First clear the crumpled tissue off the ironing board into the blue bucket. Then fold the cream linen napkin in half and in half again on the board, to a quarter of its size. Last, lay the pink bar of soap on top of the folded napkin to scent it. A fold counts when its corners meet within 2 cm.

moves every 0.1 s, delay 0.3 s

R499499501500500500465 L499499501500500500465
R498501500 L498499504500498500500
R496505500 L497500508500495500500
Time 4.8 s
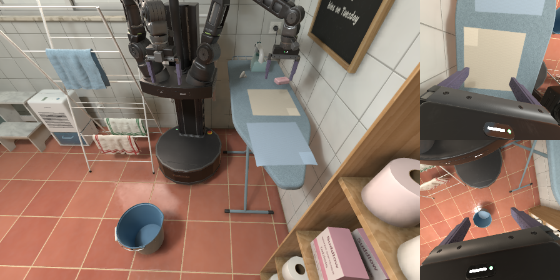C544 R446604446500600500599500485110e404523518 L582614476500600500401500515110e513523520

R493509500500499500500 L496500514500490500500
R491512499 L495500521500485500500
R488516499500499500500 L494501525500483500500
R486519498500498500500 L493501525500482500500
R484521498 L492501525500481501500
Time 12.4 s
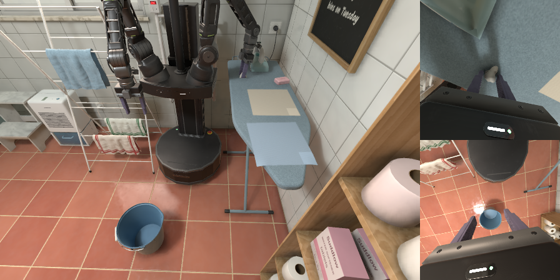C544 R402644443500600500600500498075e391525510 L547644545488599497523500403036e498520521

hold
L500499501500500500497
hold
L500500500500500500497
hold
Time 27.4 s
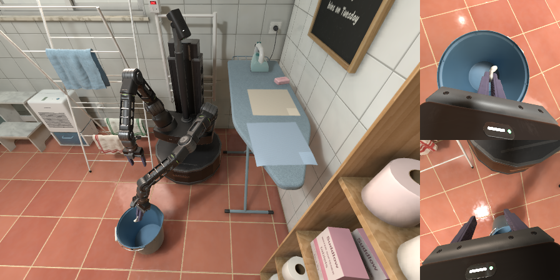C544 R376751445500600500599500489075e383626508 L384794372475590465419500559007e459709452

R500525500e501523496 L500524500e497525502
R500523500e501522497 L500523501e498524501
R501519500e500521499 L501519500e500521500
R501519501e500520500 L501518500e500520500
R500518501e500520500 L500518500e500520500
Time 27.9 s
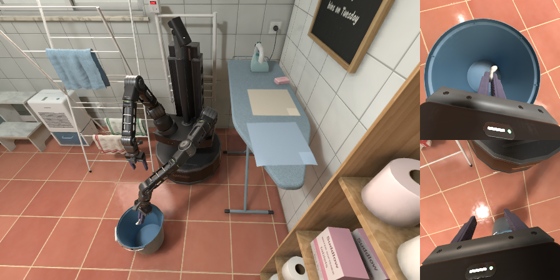C544 R376763445500600500599500490075e384636507 L384806372475590466419500559007e458719453

R500518500e500520500 L500518501e499520500
R500517500e500520501 L500516501e500519500
R500512501e499518504 L500511500e502515498
Re499509503 Le502508499
hold
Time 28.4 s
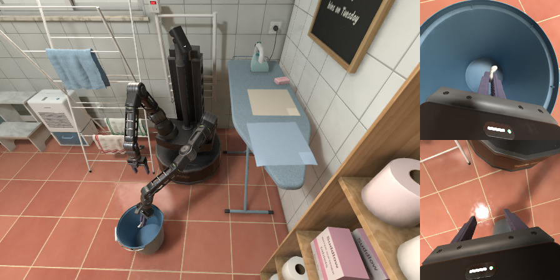C544 R376774445500600500599500489075e383647507 L384817372475590465419500559007e459730453

hold
L501501501
hold
L501500500500500500540
L501499500500500500540
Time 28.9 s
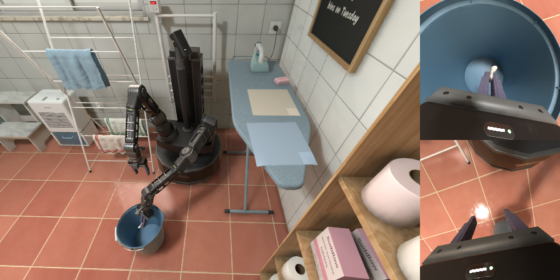C544 R376776445500600500599500489075e383651508 L384819372475590465419500559007e459734453

L500499501500500500540
L500499501500500500540
L500500501500500500540
L500500500500500500540
hold
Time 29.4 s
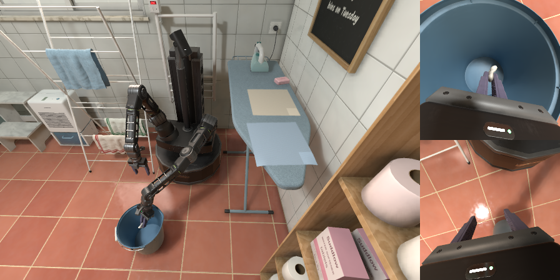C544 R376776445500600500599500489075e383651508 L384819372475590465419500559011e459734453

hold
hold
hold
hold
hold
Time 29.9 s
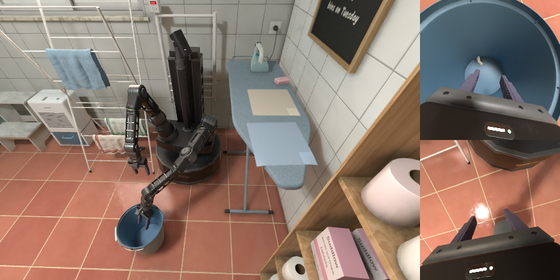C544 R376776445500600500599500489075e383651508 L384819372475590466419500559060e459735453

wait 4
L500499501
R501498500 L500497501
R501495500e500496499 L500494500e500495500
R500491500e500491499 L501491500e500492500
R500487500e501488498 L500487500e500489500
R500485500e501485498 L500485501e499486501
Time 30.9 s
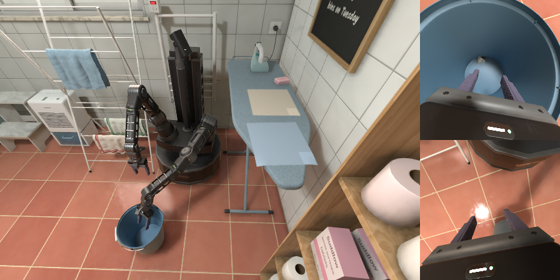C544 R376776445500600500599500489075e383651508 L384819372475590466419500559060e459734453

R500482501e500482498 L500482501e499483501
R500479501e500480499 L501479501e500480500
R501476500e500479501 L501476500e501478499
R501474500e499479503 L500473500e502476498
R500475501e499480502 L500475501e502478499
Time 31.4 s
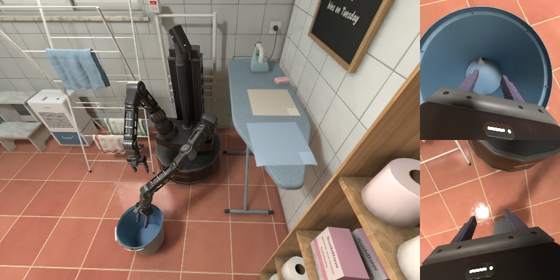C544 R376768445500600500599500489075e383644508 L384811372475590466419500559060e459727453

R500479501e500480499 L501478500e500481500
R501479500e501480498 L501479500e500480500
R501479501e501480499 L500479500e500480500
R500480501e500481499 L500480501e499481501
R500481501e500481498 L500480501e500481500
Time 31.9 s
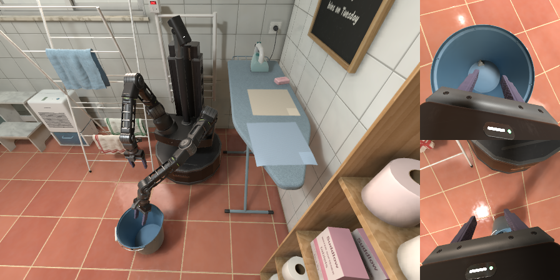C544 R376756445500600500599500489075e383632509 L384799372475590466419500559060e460715452

R500481500e501481498 L500480500e500482500
R501481500e501481498 L501480500e499482501
R501479500e500480499 L501480501e500481500
R500479501e500480499 L500479501e500480500
R500480501e500480499 L500479500e499481500
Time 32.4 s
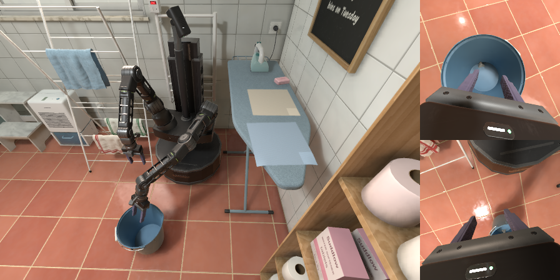C544 R376745445500600500599500489075e383622509 L384788372475590465419500559060e460704452

R501479501e500480500 L500478500e500480500
R501480500e501481499 L501480501e500481500
R500481500e501481498 L501481501e500482500
R500480501e500481498 L500481501e499482501
R501478501e500480500 L500478500e500480500
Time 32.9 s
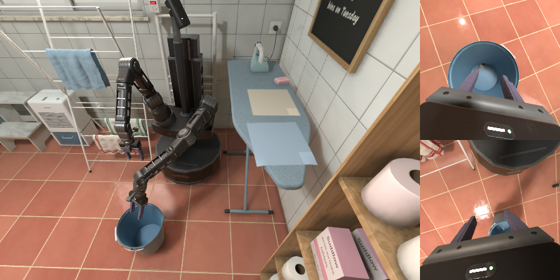C544 R376735445500600500599500489075e383611509 L384778372475590466419500559060e460693452

R501480501e501481499 L501479500e500481500
R500481500e501481498 L501480501e500482500
R500480500e500481498 L500480501e499482501
R501480500e500480499 L500480501e499481501
R501479501e500480500 L501478501e500480500
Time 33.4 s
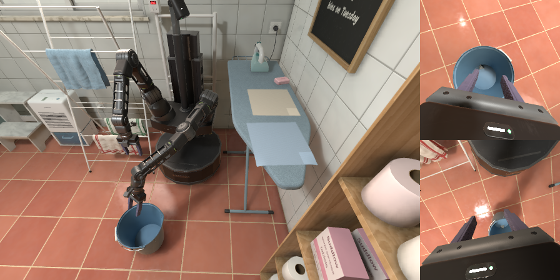C544 R376723445500600500599500489075e383600509 L384766372475590465419500559060e460682452

R500479501e501480499 L501478500e500480500
R500479501e501480499 L501479500e499481501
R501479500e500480499 L500479501e499481501
R501480501e500480499 L500479501e499481500
R500479501e501480499 L501479501e500481500
